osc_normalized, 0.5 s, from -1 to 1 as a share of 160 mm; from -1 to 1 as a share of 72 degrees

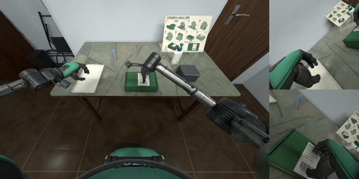R 567 -59 848, -1 0 -100, 100 -2 -1, 52, tips 15 13 125, 21 80 125, 4 80 125, -13 81 122, -27 83 109. L 533 293 901, 40 -13 -91, -86 30 -42, 26, tips 15 -26 124, 24 -68 126, 6 -67 125, -10 -40 66, -21 -39 59. Base. Head 0 45. Camera 138 0 1281, 61 0 -79, 0 -100 0

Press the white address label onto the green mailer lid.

[0.129, -0.410, 0.322, 0.009, -0.148, 0.078, -0.09, 0.000, 0.000, 0.000, 0.000, 0.000, 0.000, 0.000, 0.000, 0.000, 0.000, 0.000, 0.000, 0.000, 0.000, 0.000, 0.000, 0.000, 0.000, 0.000, 0.000, 0.000, 0.46, 0.000, 0.000, 0.000, 0.000, 0.000, 0.000, 0.000, 0.000, 0.000, 0.000, 0.000, 0.000, 0.000, 0.000, 0.000, 0.000, 0.000, 0.000, 0.000, 0.000]
